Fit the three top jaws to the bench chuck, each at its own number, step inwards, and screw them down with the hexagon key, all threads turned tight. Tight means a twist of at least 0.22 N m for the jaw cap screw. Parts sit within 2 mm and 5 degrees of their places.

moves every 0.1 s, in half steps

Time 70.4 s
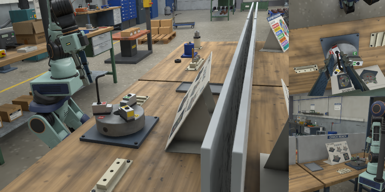C520 R439575515520598496522499597022e397474595

R511484517521500559500
R525490522520492535500
R538496527518484505500
R550500517509478482500
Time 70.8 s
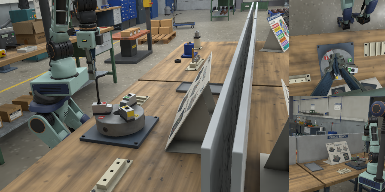C520 R446573520496599511515489598000e409479587

R563502497499476472500
R558502471487476473500
R543500448477476479500
R511498436471478494500
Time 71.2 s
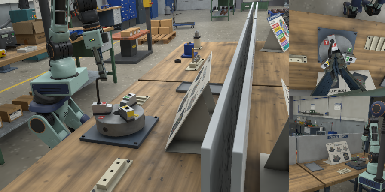C520 R456573514511599503498497600000e408479587

R482498434471478508500
R457500453479478518500
R438500477488478528500
R435500507501478528500
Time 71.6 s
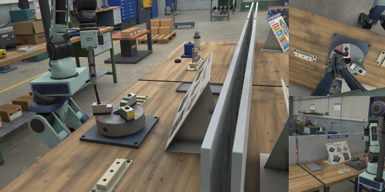C520 R446573504497599489477510597000e408479587

R443500536516478526500
R465500554525478517500
R494502567529478504500
R525502560526478489500
